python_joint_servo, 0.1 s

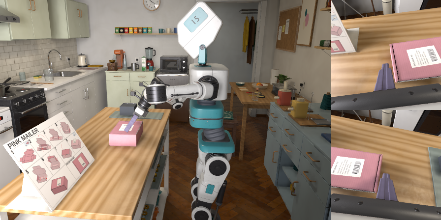R joints 36 25 -38 125 22 -110 47, 493 -151 119, 56 0 -83, 1 -100 0, 0. L joints 95 43 -105 126 52 -77 91, 490 152 118, 56 0 -83, 1 -100 0, 0. Torso joints 402. Base. Camera 163 1542 640, 8 -96 -28, -100 -8 0
right.servo_j([0.621, 0.430, -0.661, 2.189, 0.376, -1.912, 0.826])
right.gripper.move(0.000)
left.servo_j([1.660, 0.753, -1.829, 2.195, 0.904, -1.339, 1.581])
left.gripper.move(0.000)
torso.move(0.402)
base.move(0.000, 0.000, 0.000)

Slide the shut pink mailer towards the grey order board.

right.servo_j([0.579, 0.445, -0.681, 2.139, 0.340, -1.819, 0.815])
left.servo_j([1.602, 0.739, -1.853, 2.145, 0.836, -1.298, 1.581])
